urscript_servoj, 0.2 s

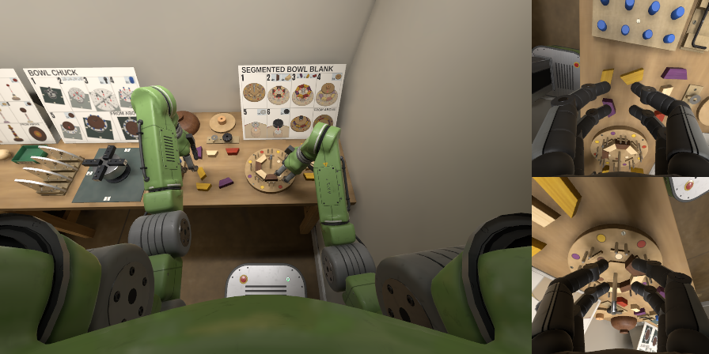R joints -8 -26 67 78 151 127 2, 482 -71 87, 22 31 -93, -84 55 -2, 30, tips 18 -23 147, 18 23 146, -18 23 147, -18 -24 146. L joints 10 -20 92 43 115 154 -66, 483 266 135, 0 0 -100, 99 16 0, 26, tips 18 21 146, 18 -21 146, -18 -20 146, -18 21 147. Torso joints 678. Base. Head 0 60. Camera 99 0 708, 49 0 -87, 0 -100 0
servoj([-0.1409, -0.4544, 1.1617, 1.3536, 2.6345, 2.2221, 0.0263]) # right
rq_move(194) # right
set_thumb([0.018, -0.023, 0.147]) # right
set_index([0.018, 0.023, 0.146]) # right
set_middle([-0.018, 0.023, 0.147]) # right
set_ring([-0.018, -0.024, 0.146]) # right
servoj([0.1694, -0.3409, 1.5994, 0.7579, 1.9998, 2.6959, -1.1566]) # left
rq_move(202) # left
set_thumb([0.018, 0.021, 0.146]) # left
set_index([0.018, -0.021, 0.146]) # left
set_middle([-0.018, -0.020, 0.146]) # left
set_ring([-0.018, 0.021, 0.147]) # left
set_torso([0.678])
set_base([0.000, 0.000, 0.0000])
set_head([-0.0001, 1.0515])

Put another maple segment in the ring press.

servoj([-0.1692, -0.4701, 1.0985, 1.4615, 2.5652, 2.1430, 0.4197]) # right
rq_move(195) # right
set_middle([-0.018, 0.023, 0.146]) # right
set_ring([-0.018, -0.023, 0.146]) # right
set_ring([-0.018, 0.021, 0.146]) # left
